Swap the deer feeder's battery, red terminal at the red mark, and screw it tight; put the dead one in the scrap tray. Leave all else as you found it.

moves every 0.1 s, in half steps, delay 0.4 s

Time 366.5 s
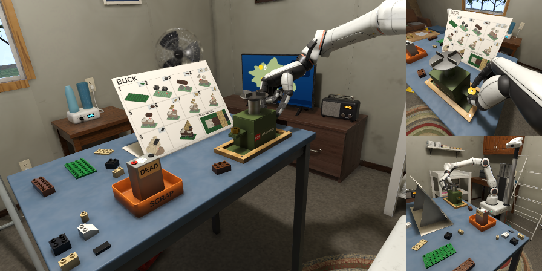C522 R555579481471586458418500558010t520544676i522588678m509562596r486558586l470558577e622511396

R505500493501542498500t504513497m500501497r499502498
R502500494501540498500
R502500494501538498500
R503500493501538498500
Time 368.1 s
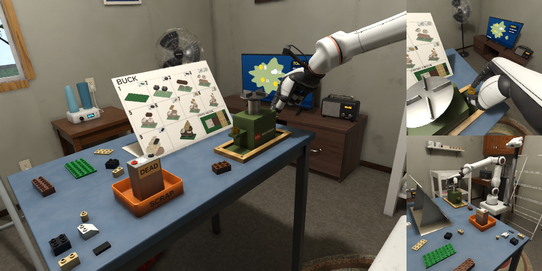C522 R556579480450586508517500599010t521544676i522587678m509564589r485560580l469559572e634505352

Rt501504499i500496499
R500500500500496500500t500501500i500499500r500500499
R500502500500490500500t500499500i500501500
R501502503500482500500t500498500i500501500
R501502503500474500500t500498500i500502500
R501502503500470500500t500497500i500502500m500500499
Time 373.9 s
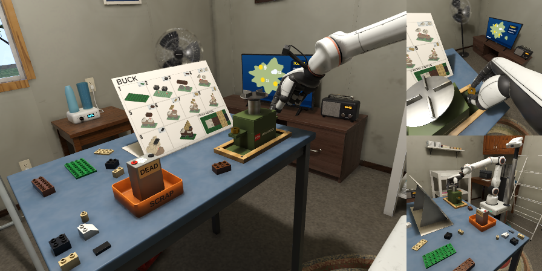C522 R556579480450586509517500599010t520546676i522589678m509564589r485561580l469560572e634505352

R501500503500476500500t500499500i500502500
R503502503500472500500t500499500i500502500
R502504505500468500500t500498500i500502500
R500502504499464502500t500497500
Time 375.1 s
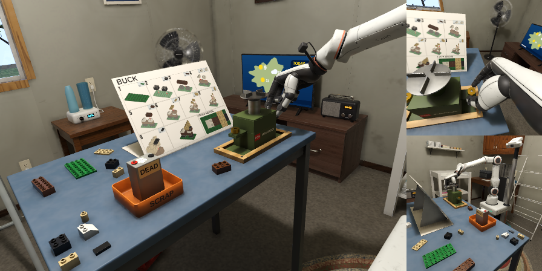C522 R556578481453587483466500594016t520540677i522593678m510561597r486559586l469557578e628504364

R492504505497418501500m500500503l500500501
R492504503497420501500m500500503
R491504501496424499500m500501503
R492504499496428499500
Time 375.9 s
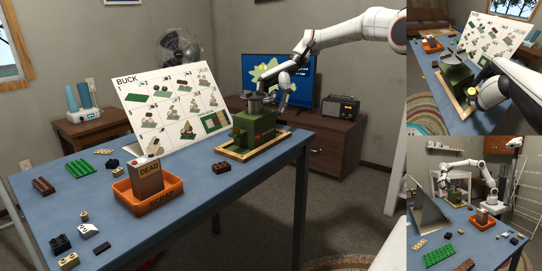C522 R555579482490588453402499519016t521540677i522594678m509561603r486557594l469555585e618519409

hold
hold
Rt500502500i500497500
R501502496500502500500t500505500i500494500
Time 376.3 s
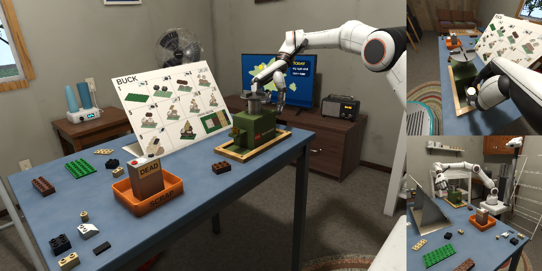C522 R554578482503587451400499493017t521540677i522594678m509561605r486557594l469555585e613528420

R501502496500504500500t500505500i500494500
R503502499500506500500t500505500i501493500
R503502499500508500500t500501499i500497499
R503502497500512500500t501509498i502490497m500500498r500500498l501500498
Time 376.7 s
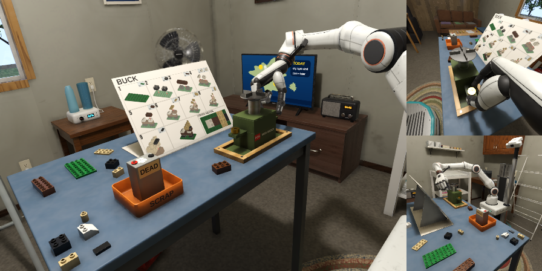C522 R554579482503587451400500493015t521541677i522592679m509561605r486557594l469555585e613528420

R505502498500526500500t502517495i503482494m500499495r500500496l501501496
R507500498500538500500t502522493i503477492r500500496
R508500497502546501500i503478492m500500495r500500496l501501496
R508500497502548501500t502522493i504477492m500500495r500500496l501501497
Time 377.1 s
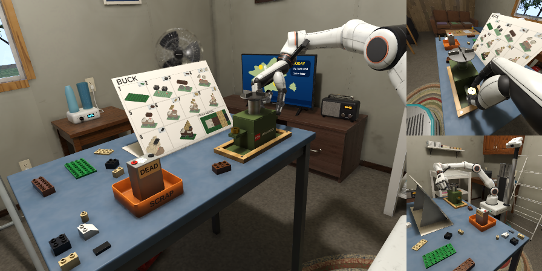C522 R555579482501587450400500497010t521544677i522588679m509562605r486557594l469555585e614527419

R508500497502548501500r500501496l501501497
R508500497502548501500m500500496r500501496l500501497
R508500495504546501500t503522493m500500496r500501496l500501497
R508498495504548501500m500500496r500501496l500501497
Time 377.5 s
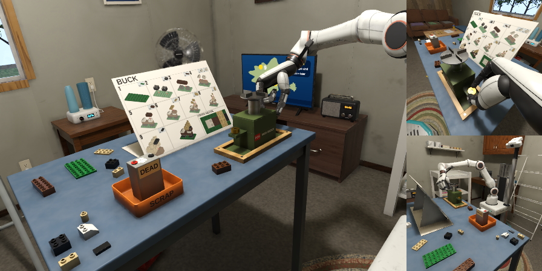C522 R555579481487586451404500526007t520546676i522587678m509561599r486557588l470557580e618519409

R507500494502548501500m500501496r500501496l500501497
R507500494502548501500
R507498494503546499500m500502498r499502498l500501498
R505498493503546499500
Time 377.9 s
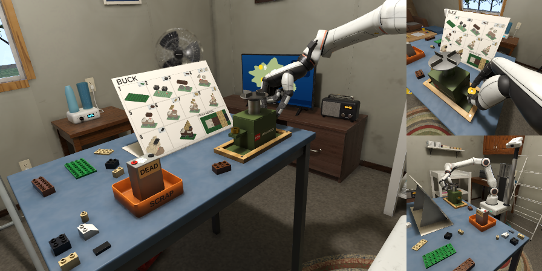C522 R555579481471586459418500557007t521546676i523587678m510561593r486558583l470558575e623510394

R505498493503546499500
R505498493500548500500
R505500493501548498500
R505500493501546498500
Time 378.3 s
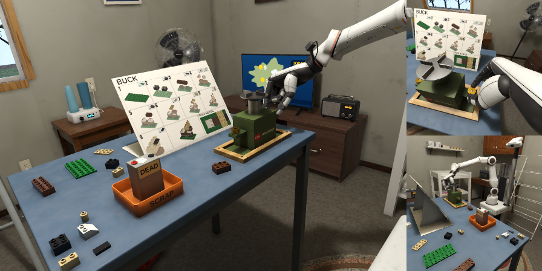C522 R556579481458586471443500582008t521546676i523587678m510563590r486560580l469560572e626506378

R503500493503540499500
R503500493501536498500
R502500494501534498500
R502500494500532500500t505521494r500501499
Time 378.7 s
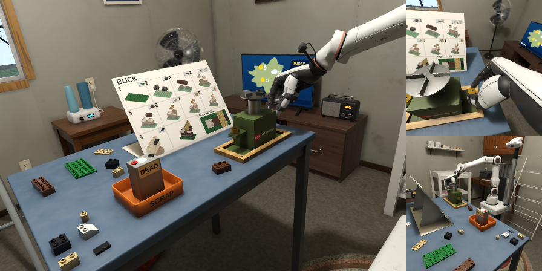C522 R556579481451586487475501597009t521546676i523587678m510564589r486560580l469560572e629504363

R502500494500530500500
R501500496500526500500
R501500498500516500500
hold
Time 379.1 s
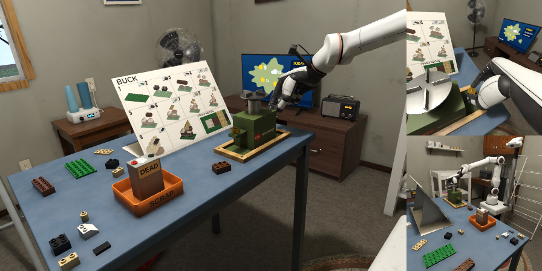C522 R556579480450586501502500600009t521546676i523587678m510564589r486560580l469560572e632504354

hold
R501502498500500500500
Rt508521494
hold
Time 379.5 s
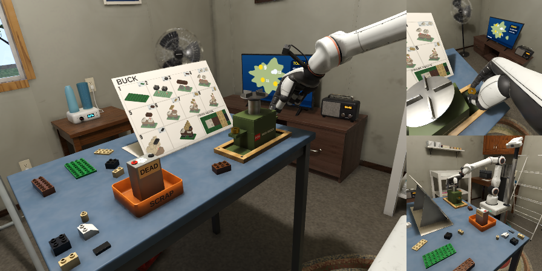C522 R556579480450586508516500599009t519546676i523587679m510564589r486561579l469560572e634504352

hold
hold
R502502501t505511497i501488496
R502504501t500499500i500499500
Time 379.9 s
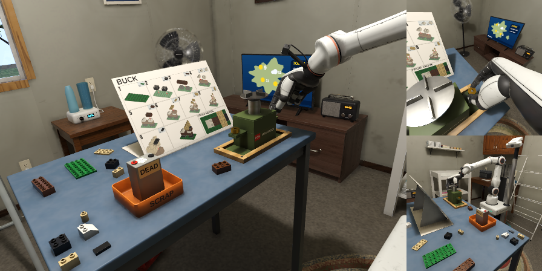C522 R556579480450586507516501599009t519546676i523588679m510564589r486561579l469560572e634504352

R503502499i500501500
Rt500499500i500501500
Rt500498500i500502500
R500498500t500497500i500502500
R500488500t501492500i499508499m500499506r500498505l501498505
R500478500t502493500i499507499m499499508l500498504
R503474499500498500500i499504499m499500508r500498510l501497508
R503472499501494496500i499500500m499500508l500499505
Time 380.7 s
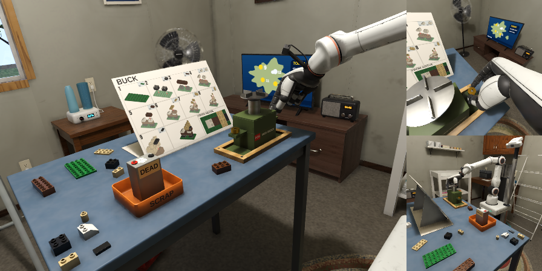C522 R556579480450586508516500599012t519544676i523591679m510564589r486561579l469560572e634504352

R506460502504484491500m500499507r500500505l500501504
R510448502505474482500m500499505r500500503l500500502
R516432502507464477500t501500501m500500503r500500503l501500502
R521424502508456473500r500499502
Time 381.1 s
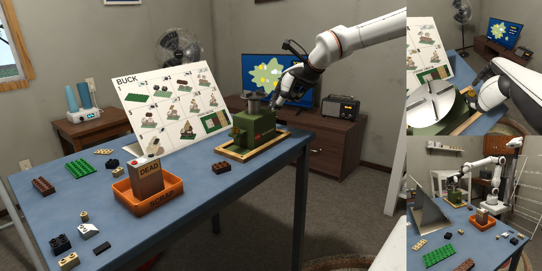C522 R556575480450586508516500599023t520536676i522598678m509563597r486558586l469557577e634505351

R525418503508454473500r500499502l501499502
R525422501506454472500
R525420501507452471500
R525424501509454471500
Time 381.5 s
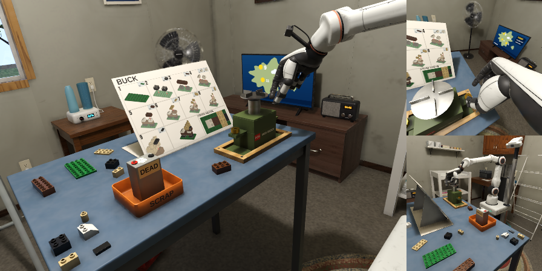C522 R558564480460591503498496600023t521536676i522598678m509561604r486558592l469557582e634505351

R528430500508458473500
R529444498505464476500
R522478500502472484500
R513508501502482490500
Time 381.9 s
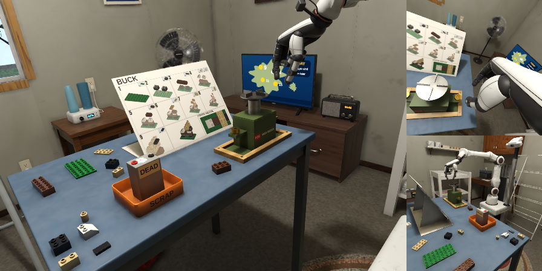C522 R564548480477597498467494594023t521536677i522598678m509562605r486557594l470556584e631504356

R504516501500490494500
hold
hold
R503504499
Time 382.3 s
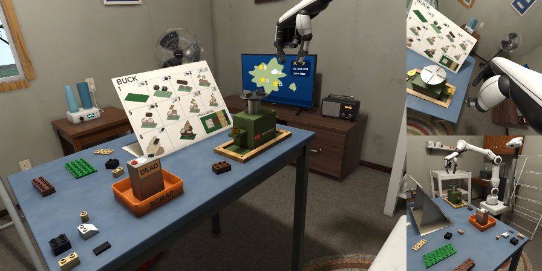C522 R571534480497600500438498579023t521536677i522598678m509562605r486557594l470556584e628504363

hold
hold
R501502498
hold
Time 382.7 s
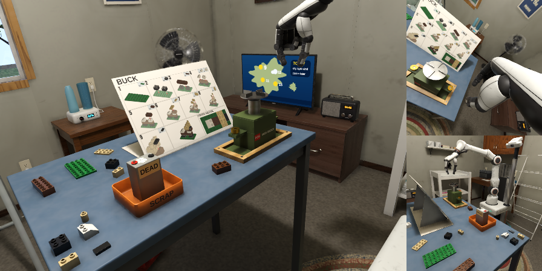C522 R571536480500600501435499576023t521536677i522598678m509562605r486557594l470556584e628504364

hold
hold
hold
hold
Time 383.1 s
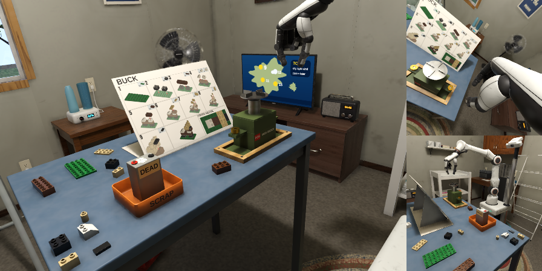C522 R572536480500600500435499576023t521536677i522598678m509562605r486557594l470556584e628504364

hold
hold
hold
hold
